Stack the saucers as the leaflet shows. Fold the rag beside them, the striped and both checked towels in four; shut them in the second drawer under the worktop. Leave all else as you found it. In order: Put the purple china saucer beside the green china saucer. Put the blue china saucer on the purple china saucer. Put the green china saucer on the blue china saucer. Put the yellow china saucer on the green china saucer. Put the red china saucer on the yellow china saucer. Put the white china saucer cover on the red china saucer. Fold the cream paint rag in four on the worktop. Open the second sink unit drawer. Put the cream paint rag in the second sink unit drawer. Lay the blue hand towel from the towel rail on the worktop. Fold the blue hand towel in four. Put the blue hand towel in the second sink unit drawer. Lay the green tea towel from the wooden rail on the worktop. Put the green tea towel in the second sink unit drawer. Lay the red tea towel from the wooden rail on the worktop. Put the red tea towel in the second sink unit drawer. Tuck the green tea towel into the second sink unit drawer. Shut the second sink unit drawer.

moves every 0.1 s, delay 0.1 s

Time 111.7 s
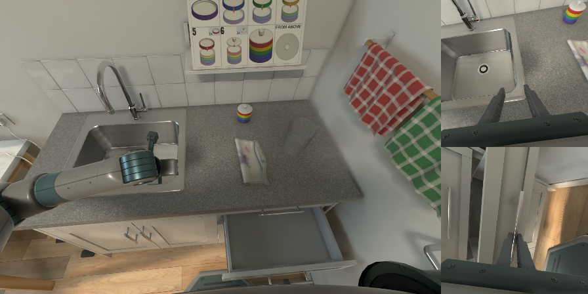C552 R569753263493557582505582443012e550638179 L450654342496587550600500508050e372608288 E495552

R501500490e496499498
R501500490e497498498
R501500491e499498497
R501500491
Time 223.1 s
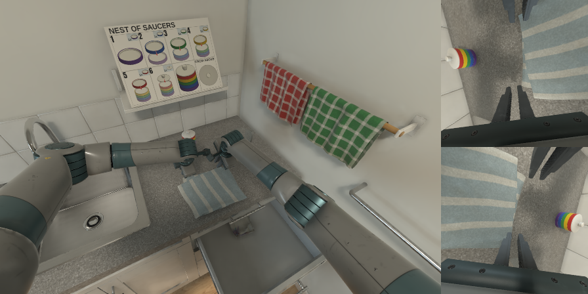C542 R496676412478588541459453578016e556609311 L455676401478588542541547422016e400591332 E510542

hold
hold
hold
R501505500 L500505501
R500512501 L500512502
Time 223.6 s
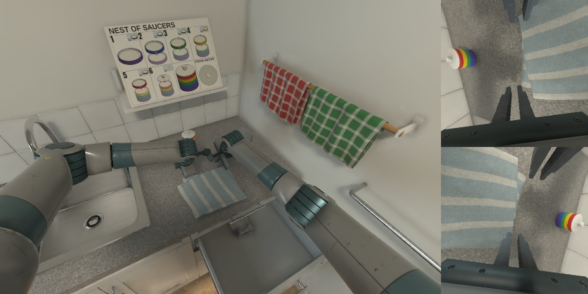C542 R496676412478589541459453578016e556609311 L456676401478588542541547422016e400591332 E510542

R499517502 L499518503
R499518502 L499520503
R499518502 L500520504
R500518502501500500500 L499518503
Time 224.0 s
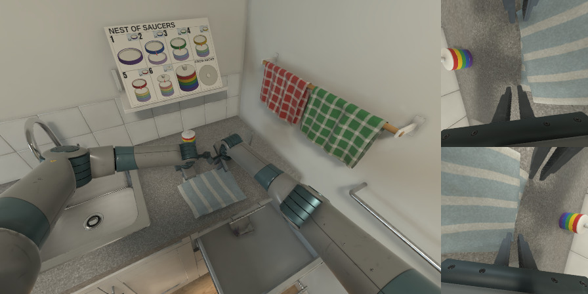C542 R495683413478589541459454579016e552609311 L455683402478588542541547422016e402594331 E510542

R500512501 L500512502
L500506500
hold
hold
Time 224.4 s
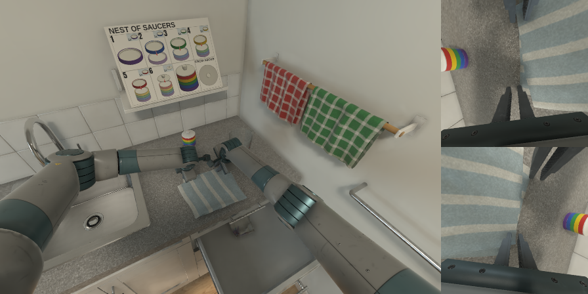C542 R495686414478588542459453578016e549609311 L455686403478588542541547422016e403596331 E510542

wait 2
R501499497 L501499499
R501500497
R501501497 L501500499
R501501498
L501500498
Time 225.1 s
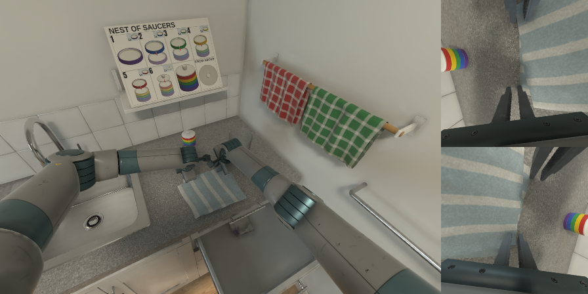C542 R495686414478588542459453578016e549609311 L455687403478588542541547422016e403596331 E510542

R501501498 L501500498
hold
L501500499
hold
